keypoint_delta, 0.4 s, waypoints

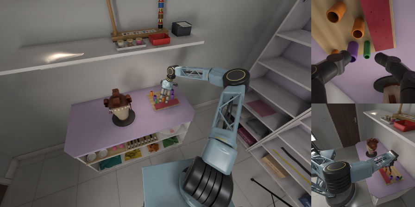R 68 795 845, -29 96 3, -1 2 -100, 42, tips 0 -34 176, 30 121 160, 0 31 178, -30 125 157. Base. Camera 938, 0 74 67, 100 0 0

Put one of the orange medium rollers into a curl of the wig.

R511517518505503489508501498t500500500i500504496m500499500r500499501 B500500500
